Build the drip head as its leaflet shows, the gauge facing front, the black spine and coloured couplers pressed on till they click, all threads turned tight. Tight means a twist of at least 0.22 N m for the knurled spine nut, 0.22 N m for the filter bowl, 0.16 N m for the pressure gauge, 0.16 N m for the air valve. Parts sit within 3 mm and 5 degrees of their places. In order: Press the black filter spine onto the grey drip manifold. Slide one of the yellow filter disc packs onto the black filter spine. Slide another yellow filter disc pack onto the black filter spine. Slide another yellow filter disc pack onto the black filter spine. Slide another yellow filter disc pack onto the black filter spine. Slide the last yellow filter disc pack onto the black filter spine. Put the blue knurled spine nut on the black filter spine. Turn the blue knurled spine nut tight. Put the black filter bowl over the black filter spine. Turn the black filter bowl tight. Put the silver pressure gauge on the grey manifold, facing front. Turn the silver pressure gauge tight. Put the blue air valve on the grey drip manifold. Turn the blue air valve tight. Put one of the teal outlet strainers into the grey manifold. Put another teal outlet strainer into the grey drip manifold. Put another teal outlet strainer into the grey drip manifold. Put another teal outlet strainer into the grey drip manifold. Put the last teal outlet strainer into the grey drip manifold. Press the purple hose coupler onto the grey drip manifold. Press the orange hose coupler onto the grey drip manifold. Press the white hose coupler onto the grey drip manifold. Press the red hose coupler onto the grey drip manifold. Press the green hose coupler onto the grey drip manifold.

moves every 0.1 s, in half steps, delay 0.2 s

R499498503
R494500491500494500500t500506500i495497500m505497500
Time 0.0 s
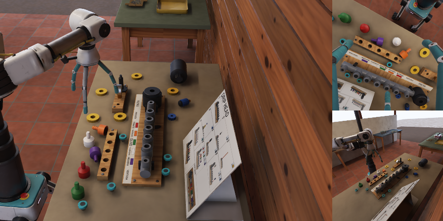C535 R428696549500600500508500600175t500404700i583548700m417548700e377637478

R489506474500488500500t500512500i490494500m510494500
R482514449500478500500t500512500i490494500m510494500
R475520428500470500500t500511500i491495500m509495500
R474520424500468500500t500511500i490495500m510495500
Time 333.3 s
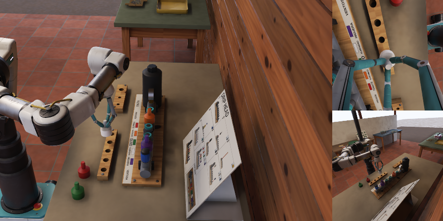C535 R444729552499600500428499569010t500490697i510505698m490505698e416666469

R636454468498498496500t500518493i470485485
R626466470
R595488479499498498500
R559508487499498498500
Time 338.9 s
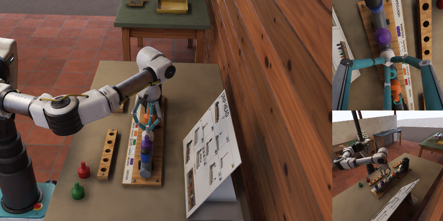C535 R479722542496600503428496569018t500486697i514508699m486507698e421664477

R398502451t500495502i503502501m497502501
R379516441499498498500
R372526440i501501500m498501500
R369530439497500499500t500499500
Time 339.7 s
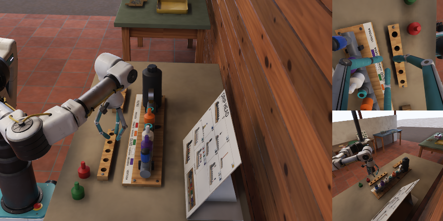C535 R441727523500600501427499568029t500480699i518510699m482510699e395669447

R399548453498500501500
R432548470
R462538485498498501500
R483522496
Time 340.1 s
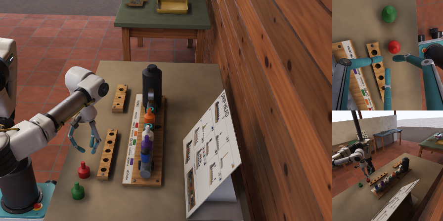C535 R424734514501600500426500568029t500480699i518510699m482511699e379672437

hold
hold
hold
R499522503
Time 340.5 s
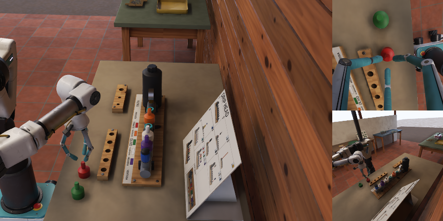C535 R421738513500600500426500567029t500480699i518510699m482511699e377673436

R499544503
R499558503
R501552502
R499534503
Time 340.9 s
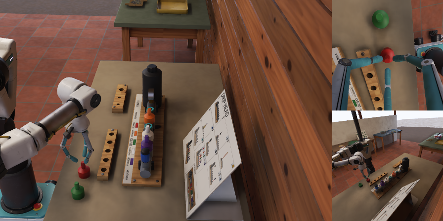C535 R421745513500600500426500567029t500480699i518510699m482511699e377676436

hold
hold
R498498501
hold
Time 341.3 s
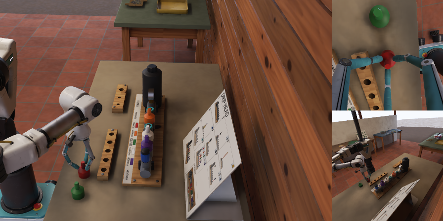C535 R421749513500600500426500567029t500480699i518510699m482511699e377677436

R499498503500502500500t500502500i498499500m501499500
Rt500507500i493496500m506496500
R499498503500502500500t500501500i499499500m501500500
R499498503500502500500t500506498i491495497m509495497
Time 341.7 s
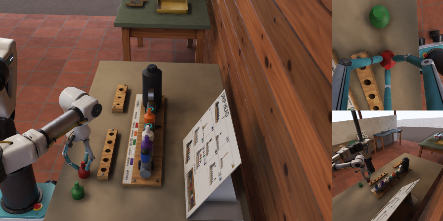C535 R421750513500600500426500568024t500482699i516509699m484509699e377677436

R498498501500504500500t500501500i498499500m501500500
R499496503500504500500t500503501i497499501m502499501
R499496503500504500500t500499501i500500501m500500501
Rt500511496i486492494m514492495
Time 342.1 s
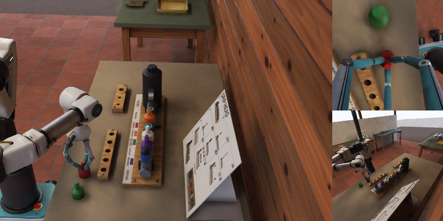C535 R421750513500600500427500569015t500486699i511506699m488507698e377677436

R497494503500502500500t500520492i475485488m525485489
R496470502t500521492i474485488m525485488
R499438503e497476499
R502400506t500519493i476487489e506466504
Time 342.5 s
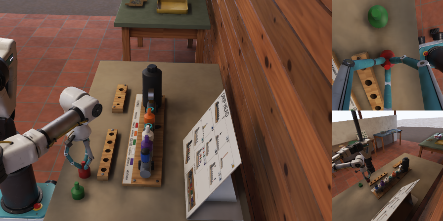C535 R421749513500600500428500570010t500488698i509505698m490506698e377677436

R507374512t500516495i480489491m521487491e516460508
R514360524t500515495i481490492m519487491e534454519
R527360539e555448534
R543372558498498501500t500517494i478488490m522485490
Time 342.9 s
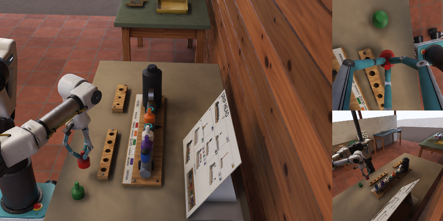C535 R422731514500600500429500570010t500488698i509505698m490507698e380670438

R558390578t500520493i475486488m525484488
R572420598500498500500t500521492i473486487m527483487e593440581
R581448610e591444592
R588472615m527482486e588456600
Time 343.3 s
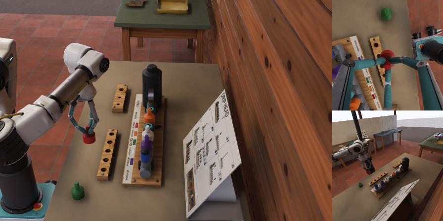C535 R431709524500600500428500569010t500489698i509505698m490507698e397659450

R589488619499498498500t500521491i472485486m528481485e587476607
R592496620e579484610
R592498620e573490615
R592498620e563490617
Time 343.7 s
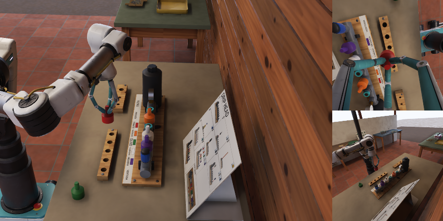C535 R447704545499600499427500569009t500489698i508505698m490507698e414653470

R592500620501498497500
R592506620
R589518617
R582542607
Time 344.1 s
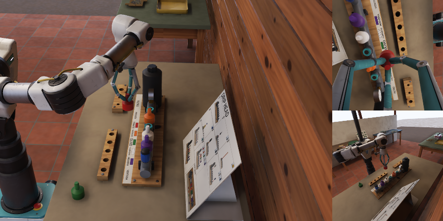C535 R466705569499600499427499568009t500489698i508505698m490507698e425651494

R573562594
R550574564501498497500
R527570534
R509548511
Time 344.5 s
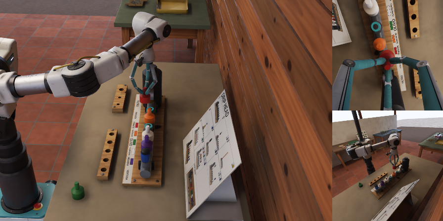C535 R480714586499600499426499568009t500489698i508505698m490507698e430655514

hold
R498504501501500497500
hold
hold
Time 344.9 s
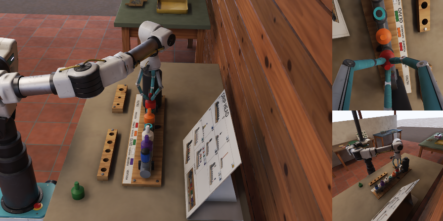C535 R481721587499600500426500567009t500489698i508505698m490507698e431658515

hold
R496502502503500501500
R496506500505500502500t500521492m528480485
R495510498505500502500
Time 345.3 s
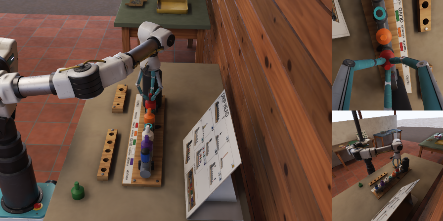C535 R481721587500600500426500567009t500489698i508505698m490507698e431658514

R497510499
R498512501503500501500
R497512503
R496512502
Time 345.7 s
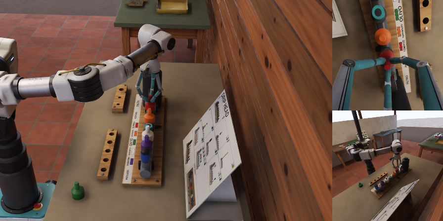C535 R481723587499600503426497567009t500489698i508505698m490507698e431660512

R496512502
R498512501
R499512503
R499510503
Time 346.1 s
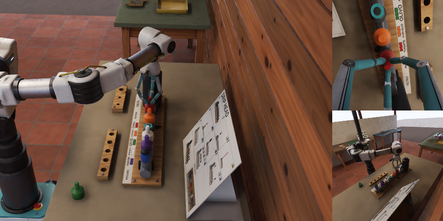C535 R481726587498600503426496567009t500489698i508505698m490507698e431662512

R497510503
R496510502
R498512501t500520492i471486486m528479484
R498512501
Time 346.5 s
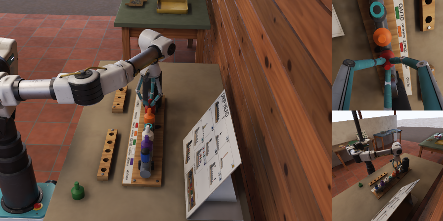C535 R481728587498600504426496567009t500489698i508505698m490506698e431663512

R498512501
R498514501
R498520501
R498524501
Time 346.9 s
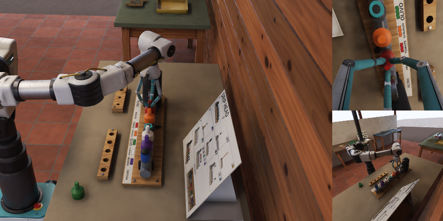C535 R481729587499600504426496567009t500489698i508505698m490506698e432664511

R498528501
R501532502t500522491i473484486m529484486
R501500502
hold
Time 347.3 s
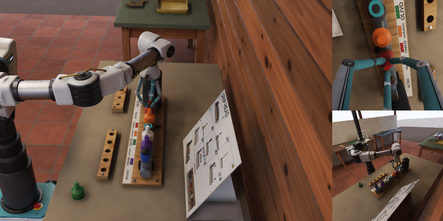C535 R481730587499600504426496567009t500489697i508505697m490506698e432664511

hold
hold
hold
hold
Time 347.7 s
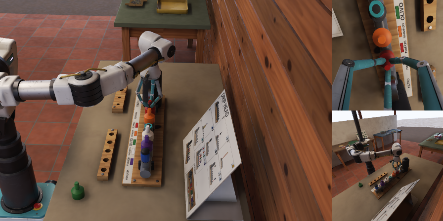C535 R481729587498600504426496567009t500489697i508505698m490507698e432664512

R496498502
hold
R498496501
R498494501
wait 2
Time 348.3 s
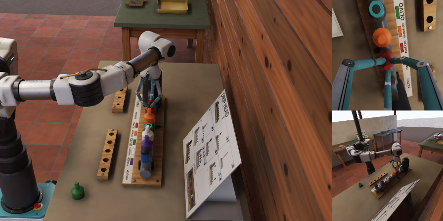C535 R481729587498600504426496567009t500489697i508505698m490507698e432664512

Rt500511497i486491494m515491494
R497494503499502498500t500499500i500499500m501500500
R496496502499504498500i501500500m499500500
R498492501t500499500i501501500m499501500
R498470501t500499499i501501499m499501499
R497446499t500498499i502501499m498501499
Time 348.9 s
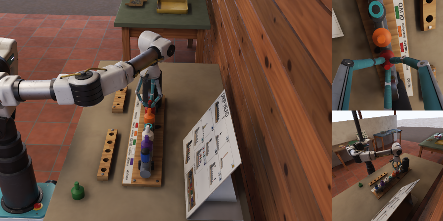C535 R481728587499600503427497569015t500487698i510506699m487508699e431663511

R489440489t500497500i502502500m497501500
R477448470t500499500i502501500m498501500
R456470434t500498502i504502501m498501501
R440486401498500501500t500497502i505502501m498501501
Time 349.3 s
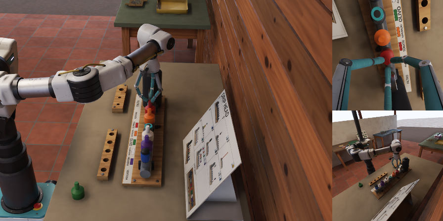C535 R480720585499600503427497569019t500484697i512508698m485509698e431659509

R425502379t500496502m498501501
R419512371i503501501
R417518370t500498500m499500500
R419520369498498501500m499500500
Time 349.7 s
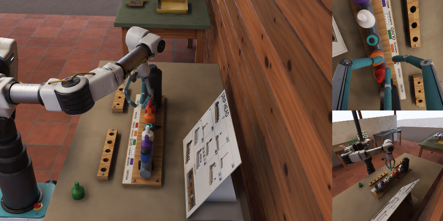C535 R466720562500600503427498569027t500480699i517510699m483510699e424659486

R417520370t500499500
R417520370
R417520370496500502500e404518386
R419520371e393518390
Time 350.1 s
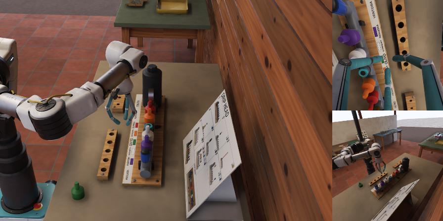C535 R451724538501600503427499568028t500479699i518510700m482510699e410663462

R419520371e383518398
R418520372e370520402
R417520370496498502500
R419522371
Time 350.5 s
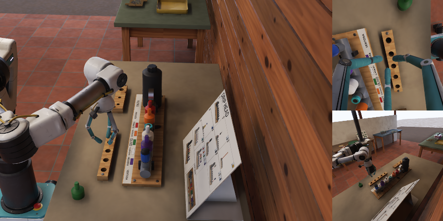C535 R437728514501600502427499568028t500479699i518510700m482510699e389666443

R421528375
R427534383
R443538413
R463540446
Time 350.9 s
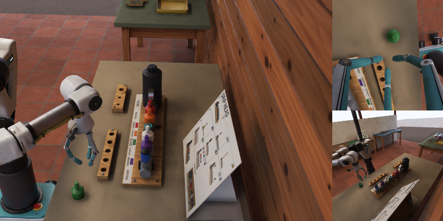C535 R423733491501600501426500568028t500479699i518510700m482510699e362671431

R484528476
R493514492
hold
hold
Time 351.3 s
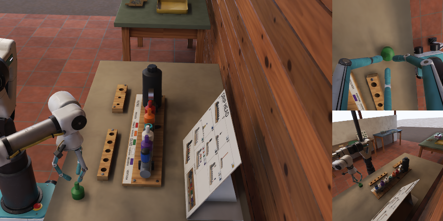C535 R420738486500600500426500567028t500479699i518510700m482510699e353673428

hold
hold
hold
R499496503
R501496502
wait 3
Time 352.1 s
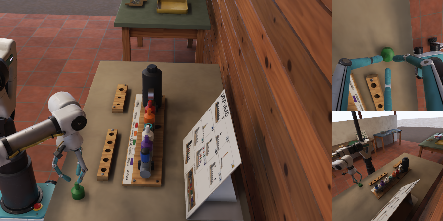C535 R420738486500600500426500568028t500479699i518510700m482510699e353673429

R497520503
R497544503
R497558503
R496554502
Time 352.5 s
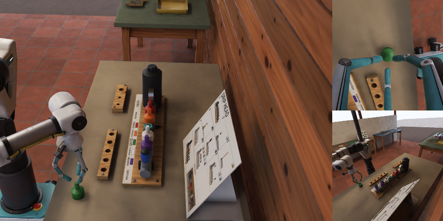C535 R420740486500600500426500567028t500479699i518510700m482510699e353673428

R496534502
hold
R497502503
hold
